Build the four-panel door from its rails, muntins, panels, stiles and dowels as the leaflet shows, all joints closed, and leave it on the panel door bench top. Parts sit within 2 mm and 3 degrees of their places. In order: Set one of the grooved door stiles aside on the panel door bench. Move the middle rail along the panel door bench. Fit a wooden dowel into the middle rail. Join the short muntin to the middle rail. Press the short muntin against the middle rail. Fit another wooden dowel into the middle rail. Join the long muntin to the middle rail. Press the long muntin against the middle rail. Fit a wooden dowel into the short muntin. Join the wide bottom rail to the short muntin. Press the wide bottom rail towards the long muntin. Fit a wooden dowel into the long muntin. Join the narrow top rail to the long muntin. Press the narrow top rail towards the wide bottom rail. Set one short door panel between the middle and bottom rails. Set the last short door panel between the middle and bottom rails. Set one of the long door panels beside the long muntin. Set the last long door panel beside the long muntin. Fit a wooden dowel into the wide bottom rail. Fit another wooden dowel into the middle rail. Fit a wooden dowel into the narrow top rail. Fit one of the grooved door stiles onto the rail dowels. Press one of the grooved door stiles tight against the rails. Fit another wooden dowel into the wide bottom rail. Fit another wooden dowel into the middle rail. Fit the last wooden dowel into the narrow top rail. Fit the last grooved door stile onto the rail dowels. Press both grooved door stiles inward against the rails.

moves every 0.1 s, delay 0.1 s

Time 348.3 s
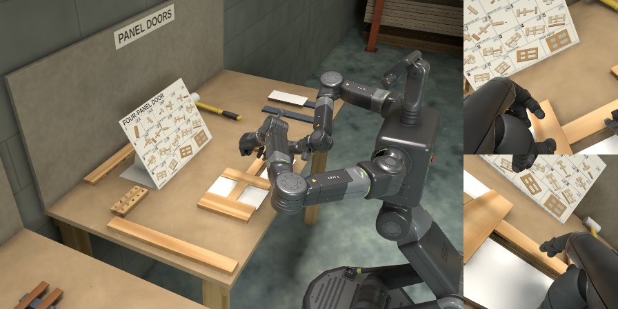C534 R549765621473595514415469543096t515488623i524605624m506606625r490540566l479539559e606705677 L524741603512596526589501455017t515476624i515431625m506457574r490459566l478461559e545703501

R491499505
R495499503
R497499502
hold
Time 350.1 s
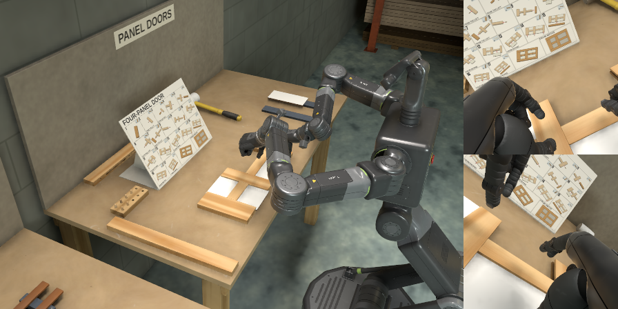C534 R547753623473595514415469543096t515487623i524605624m506606625r490540566l479539559e607697678 L524741603512596526589501455017t515476624i515431625m506457574r490459566l478461559e545704501

hold
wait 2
B504500500
B514499500
B529498501
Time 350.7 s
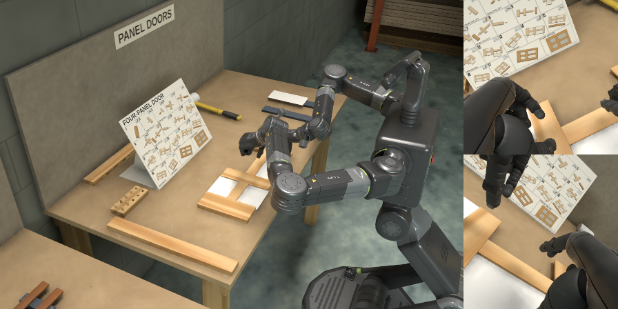C534 R547752623473595514415469543096t515488623i524605624m506606625r490540566l479539559e607697678 L523740604512596526589501455017t515476624i515431625m506457574r490459566l478461559e544704501

B541497502
R496502504499500500500 B547496502
B547496501
B540497501
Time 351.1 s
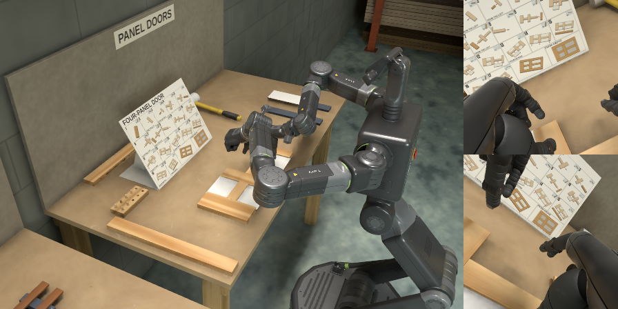C534 R529753633473595513415469542096t515488623i524605624m506606625r490540566l479539559e590697688 L506741614512596526589501455017t515476624i515431625m506457574r490459566l478461559e528704511

B528498501
B513499500
R505497498
hold
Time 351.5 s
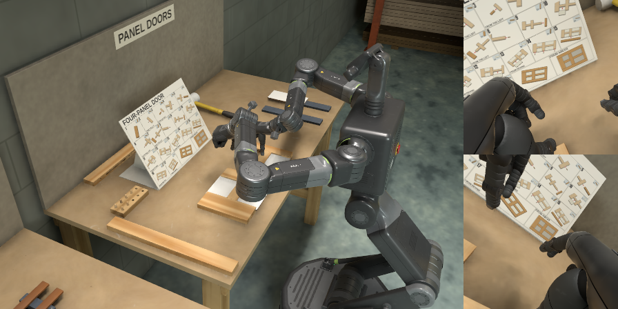C534 R523753636472595513415469542096t515488623i524605624m506606625r490540566l479539559e583697692 L500741617512596526589501455017t515476624i515431625m506457574r490459566l478461559e521703514

hold
hold
hold
hold
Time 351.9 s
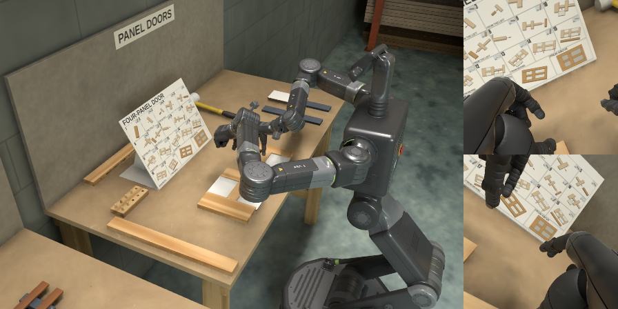C534 R523753636472595514415469542096t515488623i524605624m506606625r490540566l479539559e583697692 L500741616512596526589501455017t515476624i515431625m506457574r490459566l478461559e522704514

hold
hold
hold
hold
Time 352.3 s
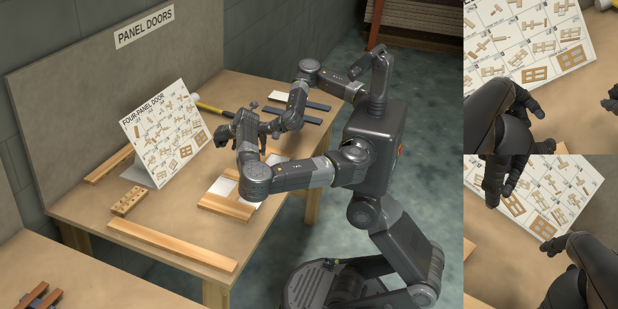C534 R523753636472595514415469542096t515488623i524605624m506606625r490540566l479539559e583697692 L500740617512596526589501455017t515476624i515431625m506457574r490459566l478461559e522704514

R505500512499504500500
R510500524498508500500
R516500537498511499500
R519500545497514499500e524500524
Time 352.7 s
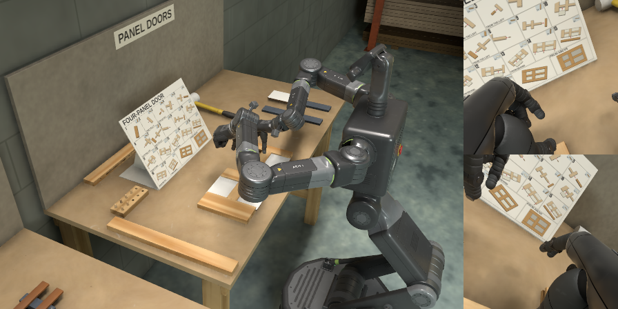C534 R526753644474596514419470551096t515488623i524605624m506606625r490540566l479539559e588698697 L500741617512596526589501455017t515476624i515431625m506457574r490459566l478461559e522704514

R520500550497516499500e528499526
R521500552497517499500e531500526
R521501553497517498500e533501525
R521501553496517499500e536502525
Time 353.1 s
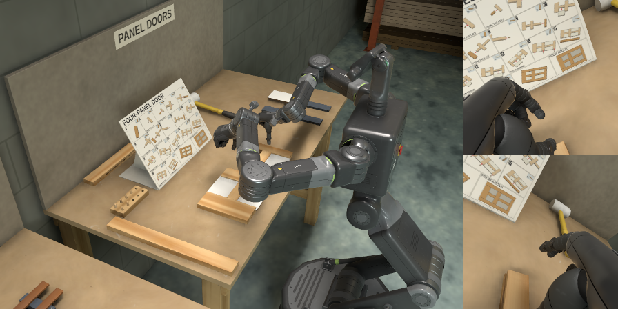C534 R534754666479597515433475569096t515488623i524605624m506606625r490540566l479539559e600698708 L500740617512596526589501455017t515476624i515431625m506457574r490459566l478461559e522703514

R521501551496517499500e535504522
R521501552497517499500e535503519
R521500552497517498500e536501517
R521500552497517498500e534501514
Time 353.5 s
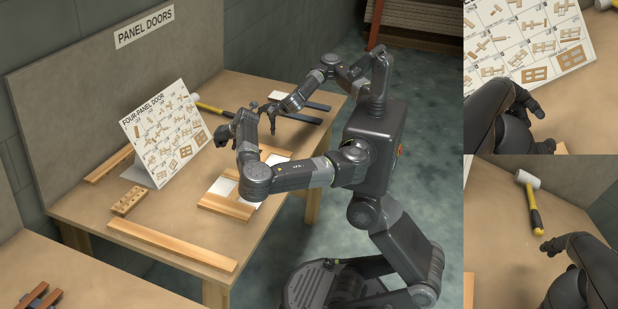C534 R541754684483598514448479583096t515488623i524605624m506606625r490540566l479539559e611699715 L500740617512596526589501455017t515476624i515431625m506457574r490459566l478461559e521704514

R521501552497517499500e532503511
R521501553497517499500e533502510
R521500552497517499500
R521501551497517499500
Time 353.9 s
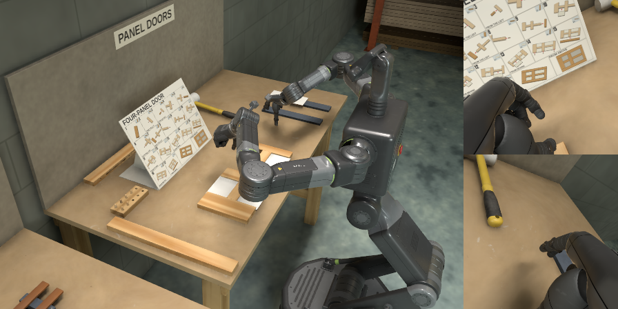C534 R550755709489599512472485595096t515488623i524605624m506606625r490540566l479539559e628700721 L500740617512596526589501455017t515476624i515431625m506457574r490459566l478461559e522703514

R521500552497517499500
R521500552497517498500
R521500551497516498500e518499502
R520500551497517499500
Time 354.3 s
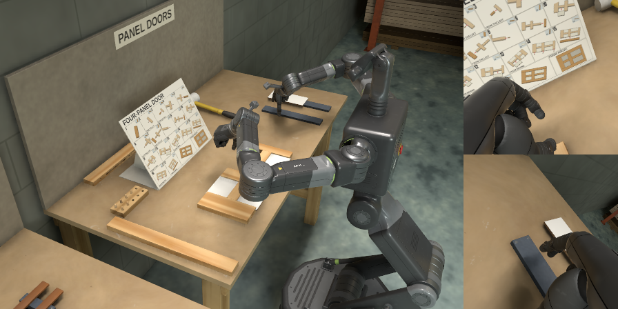C534 R558756728494599510492490599096t515488623i524605624m506606625r490540566l479539559e636702723 L500741617512596526589501455017t515476624i515431625m506457574r490459566l478461559e522703514

R520499551497517499500
R521499552497517499500
R521499551497516499500
R521500552498517499500
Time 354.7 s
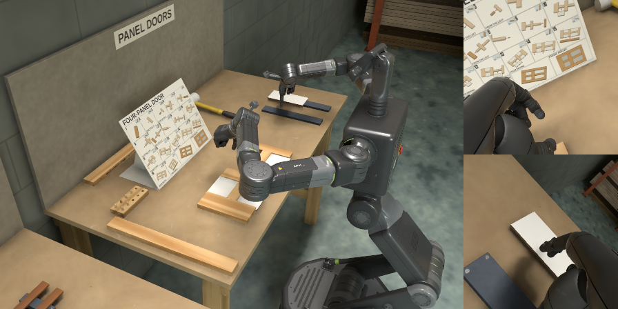C534 R565756749497600506516495599096t515488623i524605624m506606625r490540566l479539559e642702724 L500741617512596526589501455017t515476624i515431625m506457574r490459566l478461559e522703514

R521501551498517499500e495499500
R519501548498515499500e493497499
R516500540498513499500
R512500528499510499500
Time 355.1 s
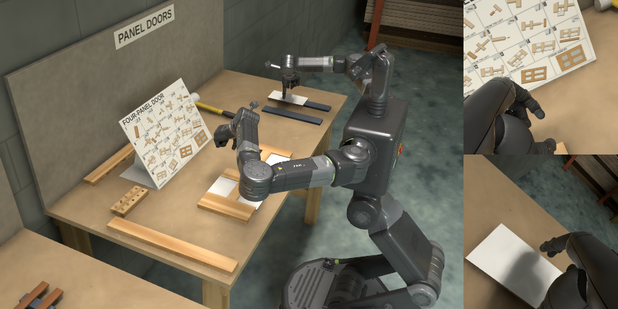C534 R573757770500600502537499593096t515488623i524605624m506606625r490540566l479539559e641702723 L500740617512596526589501455017t515476624i515431625m506457574r490459566l478461559e522703514

R507500515
hold
R500498499500500500500
hold
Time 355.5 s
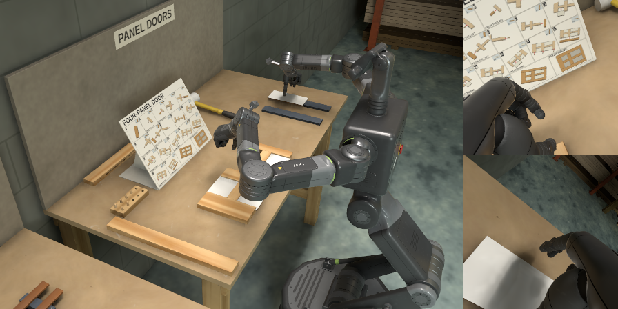C534 R576758776501600500543499590096t515488623i524605624m506606625r490540566l479539559e638703723 L500741617512596526589501455017t515476624i515431625m506457574r490459566l478461559e522703514

hold
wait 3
R500498497
hold
R500498498
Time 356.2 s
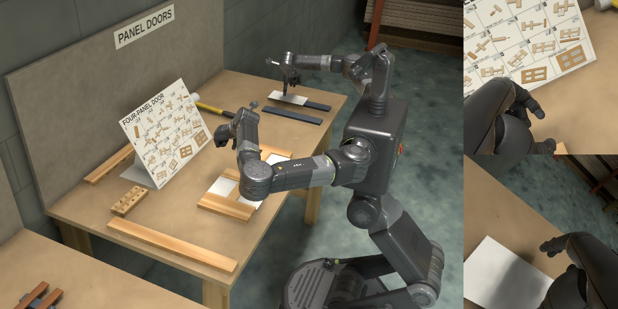C534 R575758775501600500543499590096t515488623i524605624m506606625r490540566l479539559e638703723 L500741617512596526589501455017t515476624i515431625m506457574r490459566l478461559e522703514

hold
hold
R500503498
R500508498501500500500
R500512498
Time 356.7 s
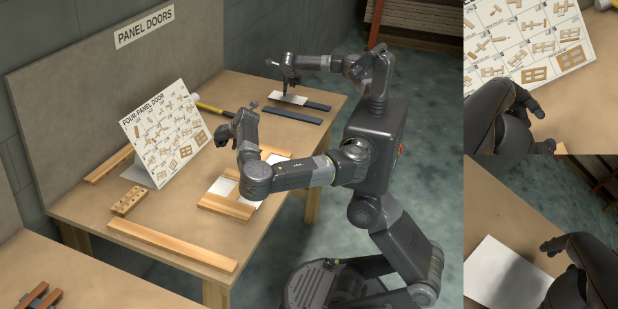C534 R575759775501600501544499590096t515488623i524605624m506606625r490540566l479539559e638703723 L500741617512596526589501455017t515476624i515431625m506457574r490459566l478461559e522703514

R500514499
R500515499
R500514499
R501511498
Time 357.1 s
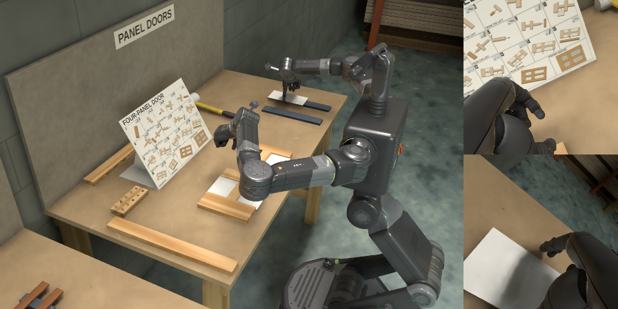C534 R575766775501600501544499590096t515488623i524605624m506606625r490540566l479539559e637706723 L500741617512596526589501455017t515476624i515431625m506457574r490459566l478461559e522703514

R501508498
R501503499
hold
hold
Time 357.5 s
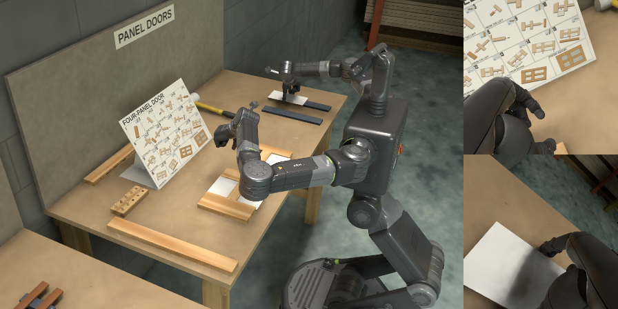C534 R575768775501600501544499590096t515488623i524605624m506606625r490540566l479539559e637707723 L500741617512596526589501455017t515476624i515431625m506457574r490459566l478461559e522703514

Rt500503501i500498501m500497500
Rt500508501i500492501m500492500
Rt500512501i500488501m500488500
Rt500511501i500491500m500488500
Rt500503501i500504499m500501500
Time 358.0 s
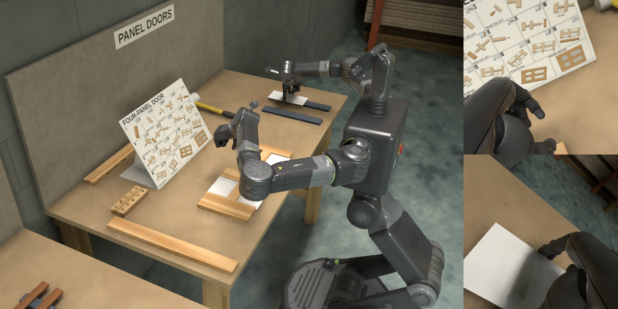C534 R575768775501600501544499590088t515494624i524597627m506597625r490540566l479539559e637707723 L500741617512596526589501455017t515476624i515431625m506457574r490459566l478461559e522703514

Rt500508502i500503500m500500501r500500498l500500499
Rt500515503i499499502m500497501r500500497l500500497
Rm500493500l501500497
R500497499i500494502m500490500r500500497
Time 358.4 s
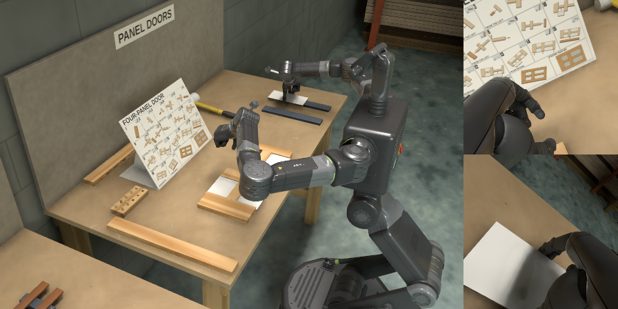C534 R575768775501600501544499590088t515498625i524601626m506600626r490540564l479539557e637707723 L500741617512596526589501455017t515476624i515431625m506457574r490459566l478461559e522703514

R500491499t500512501r500500497l501501498
R500483499l501500498
R501473498r500500497l500500498
R501467498l500500498
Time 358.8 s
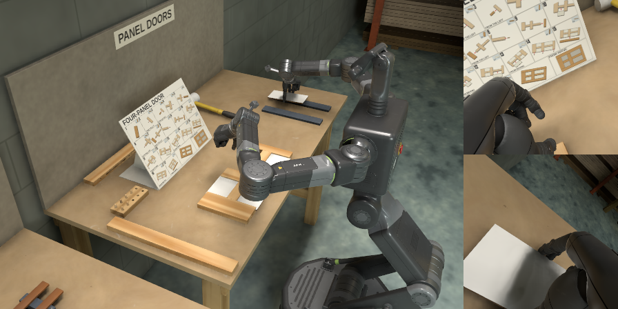C534 R575766775501600501544499590087t515497625i524599626m506599626r490540561l479540555e637706723 L500741617512596526589501455017t515476624i515431625m506457574r490459566l478461559e522703514

R500470498e500489500
R500476499r500501498l500501498e498490500
R500486499e498494500
hold
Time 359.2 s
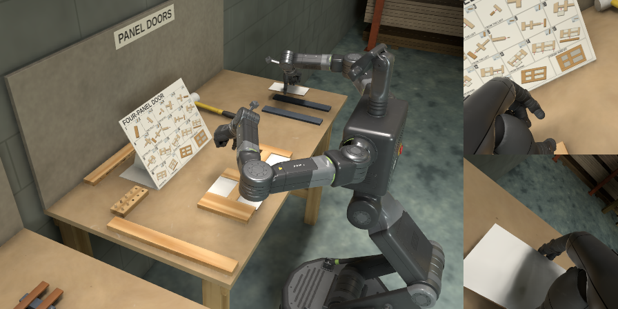C534 R575755775501600501544499590087t515497625i524599626m506598626r490540559l479540553e638702723 L500741617512596526589501455017t515476624i515431625m506457574r490459566l478461559e522704514

Rr500501498l500501499
hold
hold
R494498488500497500500r499502499 L504498488499501501500
R487498477500493500500 L507497477498503501500
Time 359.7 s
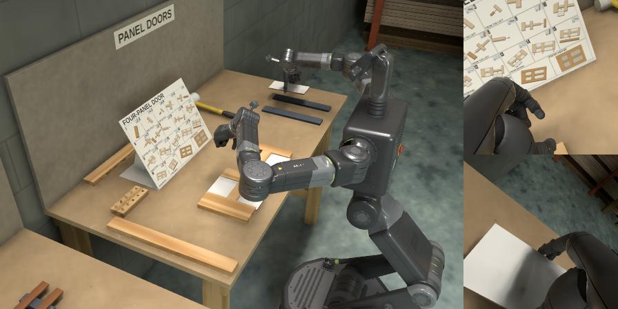C534 R575754775501600501543499590087t515497625i524599626m506599626r490542556l478541551e638701723 L500741617512596526589501455017t515476624i515431625m506457574r490459566l478461559e522704514

R479498464501488501500 L510494464497504502500
R475498457500485501500 L511494459497505502500
R472499452500484501500e496496499 L511494462497504502500
R471500452500483500500 L509496470498504502500
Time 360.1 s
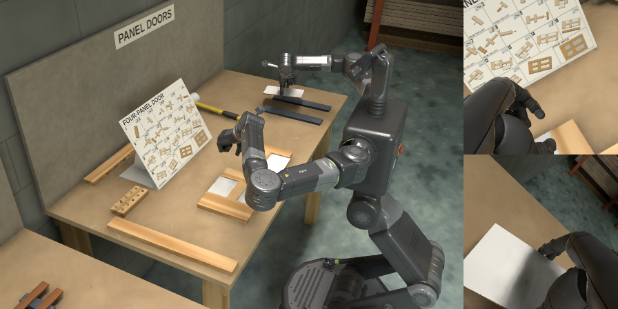C534 R565754758500600502524499597087t515497625i524599626m506598626r490543556l478541551e638701723 L505739601510597521586502450017t515476624i515431625m506457574r490459566l478461559e528703500

R470500452500483500500 L505497483
R470501453499483500500 L502500494499501500500
R470500452499483501500
R471500452499483501500e483497497
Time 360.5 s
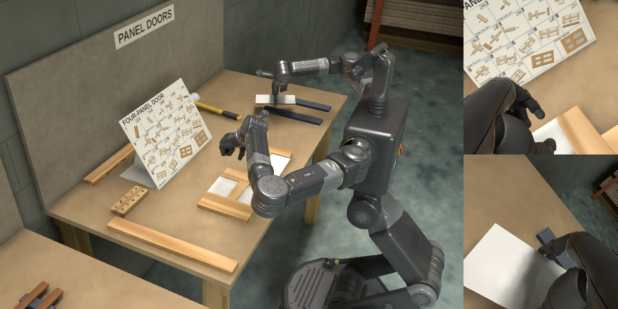C534 R554754741499600501503499600087t515497625i524599626m506598626r490543556l478541551e634701722 L506738597509598519585502448017t515476624i515431625m506457574r490459566l478461559e531703496

R471499452500483501500e478494495 L501499499
R471498451500483501500
R471498451500483501500
R472501451499483500500
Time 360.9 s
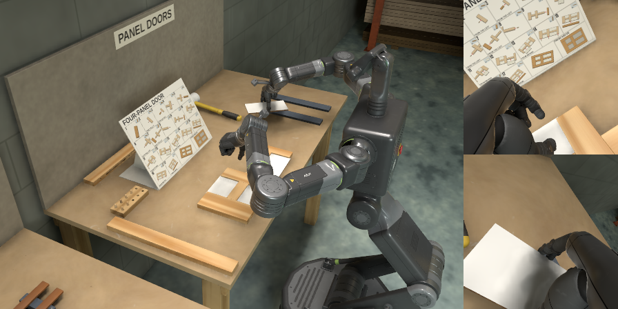C534 R542754721498600501479498598087t515497625i524599626m507598626r490543556l478541551e625699720 L506738597510598519585502448017t515476624i515431625m506457574r490459566l478461559e530703496

R471500452499483500500e472497490
R470499452500483501500
R471498452500483501500
R471498452500483501500
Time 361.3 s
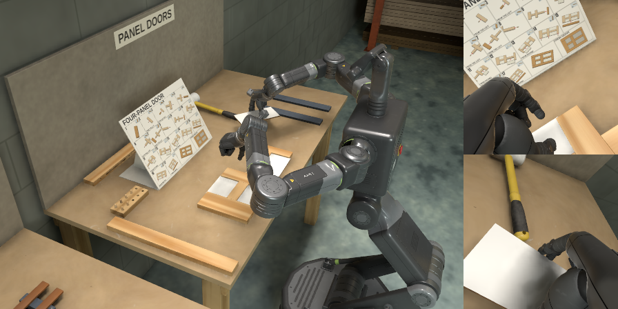C534 R530755701497600500457498590087t515497625i524599626m507598626r490543556l478541551e614699716 L506738597510598519585502448017t515476624i515431625m506457574r490459566l478461559e530703496

R471499452499483501500e471498484
R471500452499483501500
R471499453500483501500
R472500453500483501500
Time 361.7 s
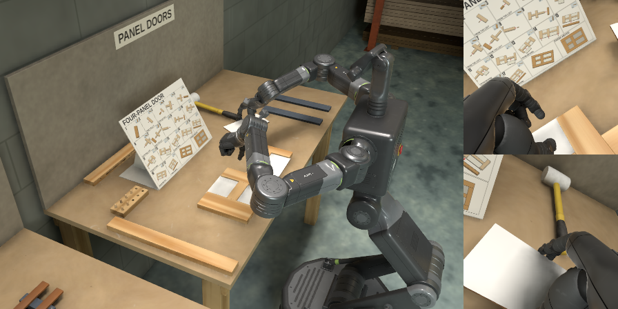C534 R518755681497600499436499577087t515497625i524599626m507598626r490543556l478541551e602699710 L506738597510598519585502448017t515476624i515431625m506457574r490459566l478461559e530703496

R471499453500484501500e471501477
R471499453500484501500e472499475
R472500453500483501500e473501474
R474502455499484501500e476504475
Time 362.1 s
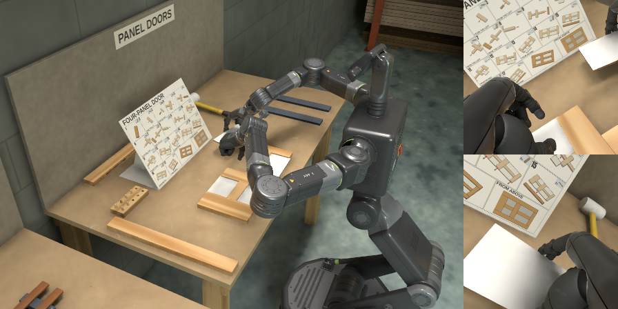C534 R505755659497600499418498558087t515497625i524599626m507598626r490543556l478541551e587699697 L506738597510598519585502448017t515476624i515431625m506457574r490459566l478461559e530703496

R478507462499486501500e479507477
R482511471500489501500
R490517483500494501500
R496522492499497501500
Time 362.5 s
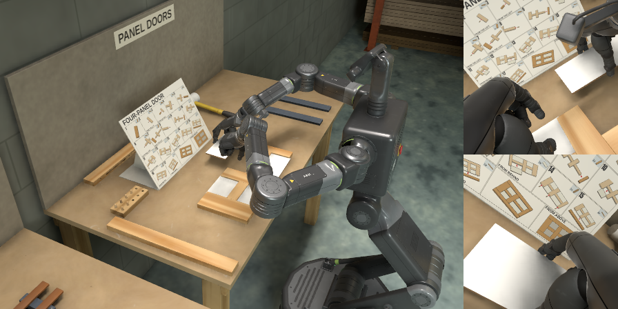C534 R497760646497600498410498544087t515497625i524599626m507598626r490543556l478541551e580703689 L506738597510598519585502448017t515476624i515431625m506457574r490459566l478461559e530703496

R500520499
R501516501
R502508501
hold
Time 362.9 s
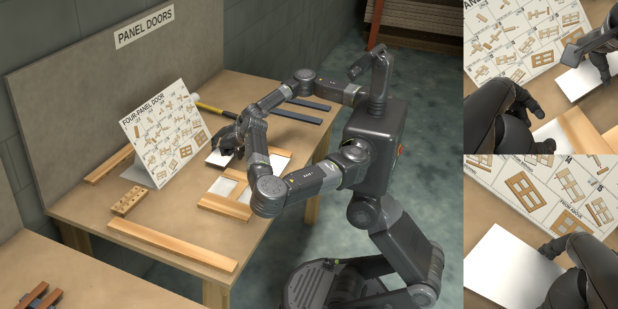C534 R497767646496600497410498543087t515497625i524599626m507598626r490543556l478541551e580707689 L506738597510598519585502448017t515476624i515431625m506457574r490459566l478461559e530703496

hold
hold
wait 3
R502499502
hold
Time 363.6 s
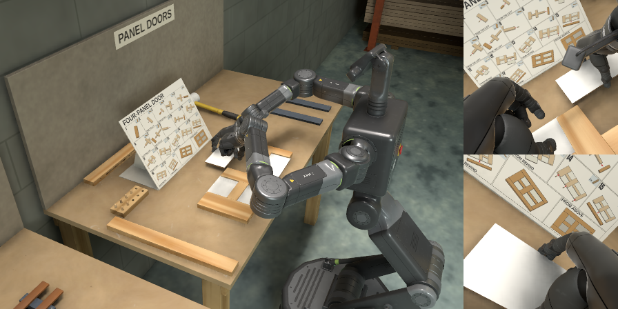C534 R497767646496600497410498543087t515497625i524599626m507598626r490543556l478541551e580708689 L506738597510598519585502448017t515476624i515431625m506457574r490459566l478461559e530703496

hold
hold
R503499500502500503500
R505499499504500507500
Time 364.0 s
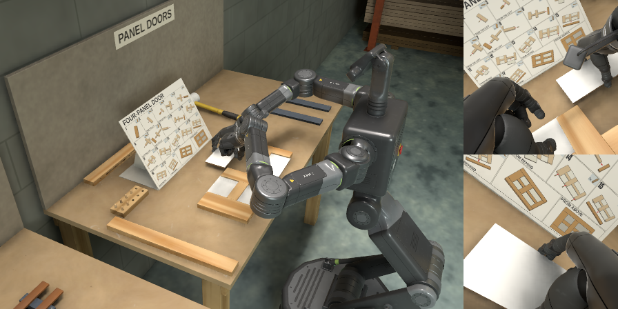C534 R497768646495600498410496543087t515497625i524599626m507598626r490543556l478541551e581708689 L506738597510598519585502448017t515476624i515431625m506457574r490459566l478461559e530703496

R507500498505500509500e503499504
R507500498504500508500e502499503
R506500498502500505500
R505499499
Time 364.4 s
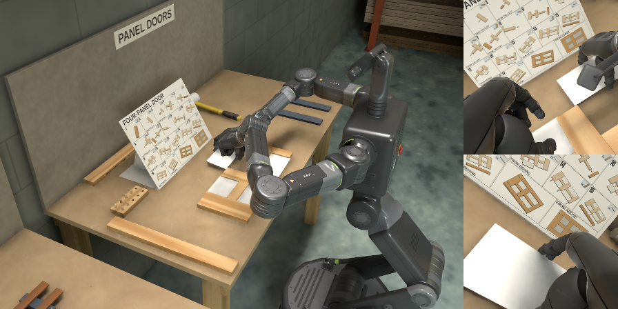C534 R499768645485599503411485543087t515497625i524599626m507598626r490543556l478541551e581707691 L506738597510598519585502448017t515476624i515431625m506457574r490459566l478461559e530703496

R504499499
R504498499
hold
R503499501
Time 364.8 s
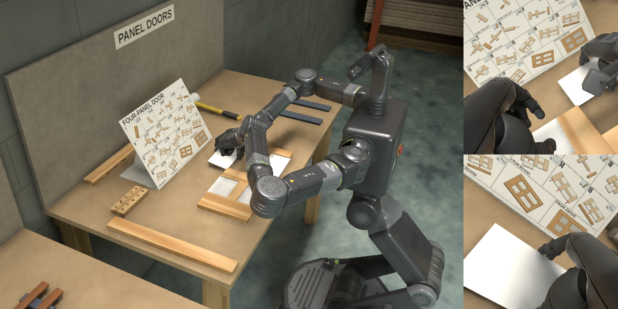C534 R500768645484599503411484543087t515497625i524599626m507599626r490543556l478541551e582708691 L506738597510598519585502448017t515476624i515431625m506457574r490459566l478461559e530703496

R502499501
R502499500
R501498499
R501498498
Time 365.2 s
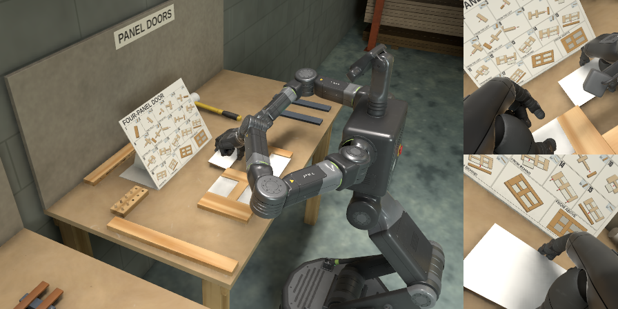C534 R500768645484599503411484543087t515497625i524599626m507599626r490543556l478541551e582708691 L506738597510598519585502448017t515476624i515431625m506457574r490459566l478461559e530703496

R501499499
R502499501
R502498501
hold
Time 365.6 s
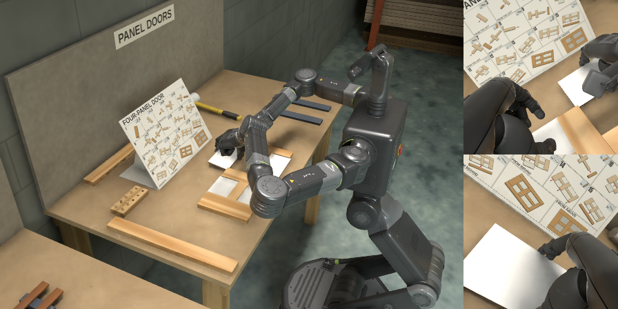C534 R500768645484599503411485543087t515497625i524599626m507598626r490543556l478541551e582708691 L506738597510598519585502448017t515476624i515431625m506457574r490459566l478461559e530703496

R502497501
hold
R502497501
R502497500
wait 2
R501498500499500497500
R501499500497500495500
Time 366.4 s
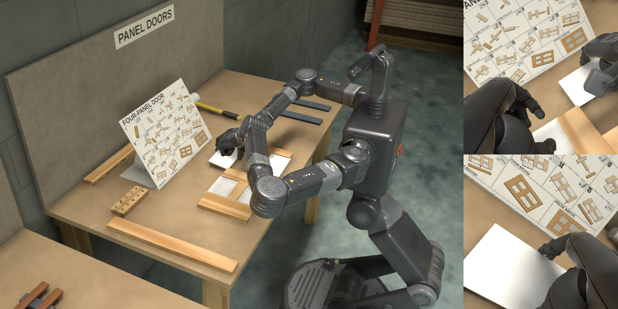C534 R500768645484599503411484543087t515497625i524599626m507598626r490543556l478541551e582708691 L506738597510598519585502448017t515476624i515431625m506457574r490459566l478461559e530703496

R501500500497500494500
R502501500497500494500
R502501499497500494500
R502501499497500495500
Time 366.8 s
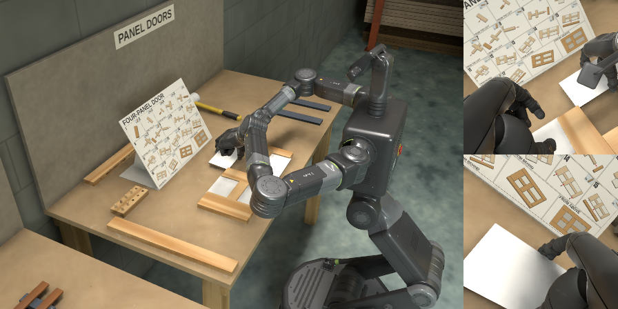C534 R501769645492600500410493543087t515497625i524599626m507599626r490543556l478541551e582708691 L506738597510598519585502448017t515476624i515431625m506457574r490459566l478461559e530703496

R502500500498500497500
R502499500
hold
hold
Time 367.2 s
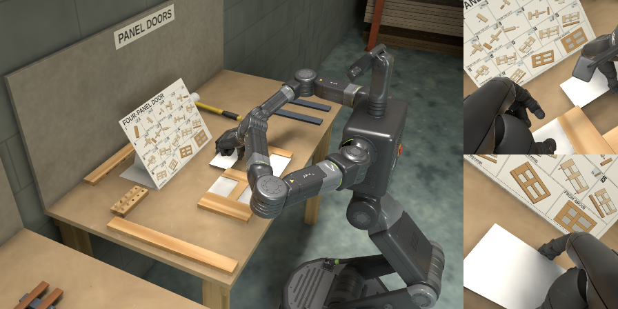C534 R501769644497600497410498543087t515497625i524599626m507599626r490543556l478541551e581708690 L506738597510598519585502448017t515476624i515431625m506457574r490459566l478461559e530703496

hold
R506498499
R510498497e501496501
R513498495e502496502
R515498493e502497503
R517499492e502499503
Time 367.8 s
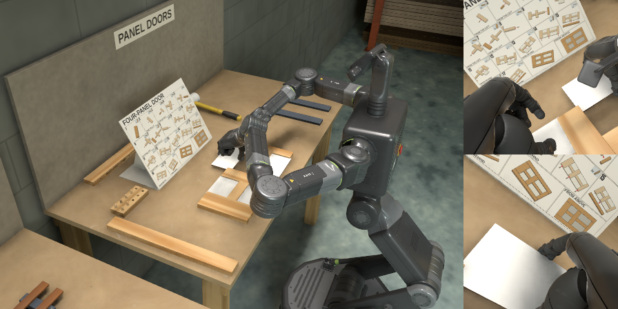C534 R505769643496600497410498543087t515497625i524599626m507599626r490543556l478541551e582707691 L506738597510598519585502448017t515476624i515431625m506457574r490459566l478461559e530703496

R517499492
R514498494
R511499496t500509501i500497500m499493500
R507499498t500503500i500499500m500498500
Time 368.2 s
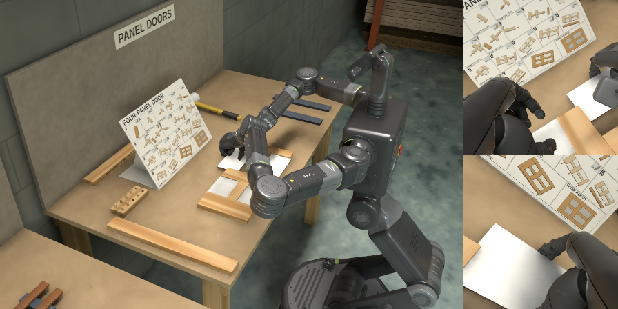C534 R510769640496600497410498543087t515497625i524599626m506599626r490543556l478541551e583707692 L506738597510598519585502448017t515476624i515431625m506457574r490459566l478461559e530703496

Rt500499500i500501500m500501500
Rt500499500i500502500m500502500
R501498500t500499500m500502500
Rt500498500m500502500
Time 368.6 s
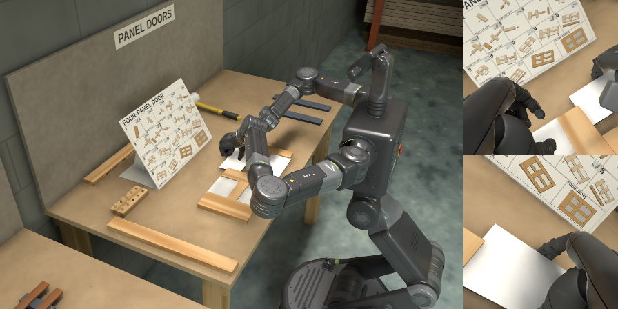C534 R512769639497600497410498543091t515495625i524601626m506600625r490543556l478541551e583707693 L506738597510598519585502448017t515476624i515431625m506457574r490459566l478461559e530703496

Rt500494499i500501500m500505500r500499501l500499501
Ri500503499m500505500r500499502l500499504
Rt500496499i500504499r500498506l500499503
Rr500499504l501499506
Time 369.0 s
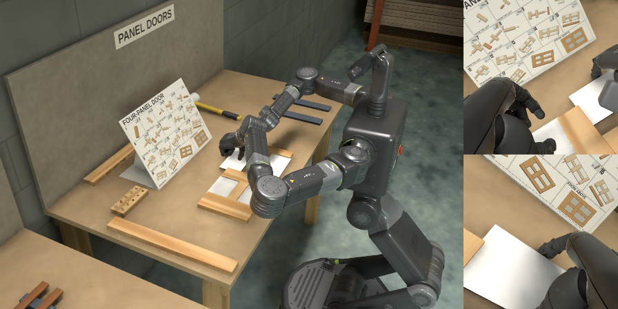C534 R511769639497600497410498543096t515490624i524602626m506605626r490542557l478541552e583707693 L506738597510598519585502448017t515476624i515431625m506457574r490459566l478461559e530703496

R501499500500500499500r501497504l501499504
R501497501499500496500t500499500i500501500r500498504l501499504
R499495502497500493500r500499503
R498493503495500488500
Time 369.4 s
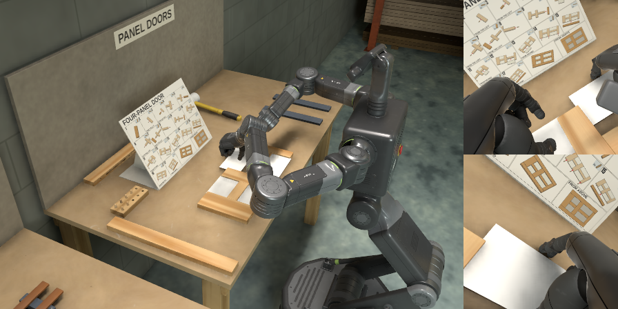C534 R512769639500600496410502543096t515488623i524604625m506606626r490539563l479539558e583706692 L506738597510598519585502448017t515476624i515431625m506457574r490459566l478461559e530703496

R497492502494499485500i500501500r500501501
R499492502495499485500r500501501
R501493500495500487500r500501502
R507495498497500490500
